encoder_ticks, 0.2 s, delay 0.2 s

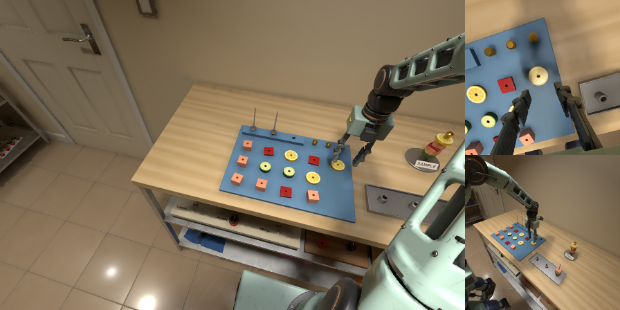R joints 25 35 22 100 -17 48 6, 527 -73 88, -1 0 -100, -1 -100 0, 50. Torso joints 389. Base. Camera -7 156 660, 60 18 -78, 28 -96 0
2327,2449,2293,3189,1857,2594,2111,50,389,0,0,2048

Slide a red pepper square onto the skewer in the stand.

2214,2491,2279,3168,1847,2567,2221,50,389,0,0,2048
